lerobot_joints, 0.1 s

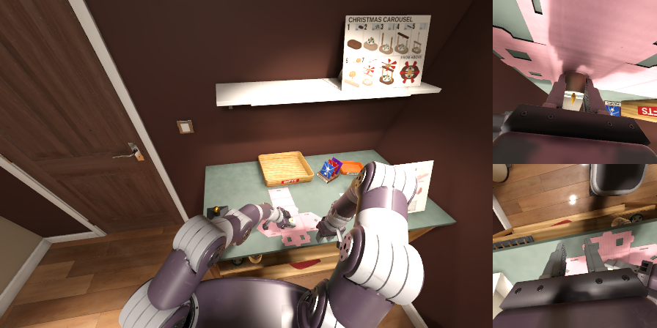R joints 27 26 39 100 -4 17 -32, 348 -342 101, -4 0 -100, -15 99 0, 36. L joints -35 62 61 16 81 29 -114, 467 -233 22, 14 -69 -71, 98 20 0, 35. Torso joints 798. Base. Camera 25 0 859, 73 2 -68, 2 -100 0
{"right_j1.pos": 27.3, "right_j2.pos": 26.2, "right_j3.pos": 39.1, "right_j4.pos": 100.0, "right_j5.pos": -3.8, "right_j6.pos": 16.6, "right_j7.pos": -32.0, "right_grip.pos": 38, "left_j1.pos": -35.4, "left_j2.pos": 61.8, "left_j3.pos": 60.8, "left_j4.pos": 16.3, "left_j5.pos": 81.5, "left_j6.pos": 29.2, "left_j7.pos": -113.5, "left_grip.pos": 37, "t1.pos": 797.8, "forward.pos": 0.0, "left.pos": 0.0, "turn_left.pos": 0.0}

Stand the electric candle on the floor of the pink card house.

{"right_j1.pos": 27.3, "right_j2.pos": 26.2, "right_j3.pos": 39.0, "right_j4.pos": 99.9, "right_j5.pos": -3.8, "right_j6.pos": 16.7, "right_j7.pos": -32.1, "right_grip.pos": 38, "left_j1.pos": -35.6, "left_j2.pos": 61.6, "left_j3.pos": 61.0, "left_j4.pos": 16.3, "left_j5.pos": 81.8, "left_j6.pos": 28.8, "left_j7.pos": -113.4, "left_grip.pos": 57, "t1.pos": 797.6, "forward.pos": 0.1, "left.pos": -0.1, "turn_left.pos": 0.0}
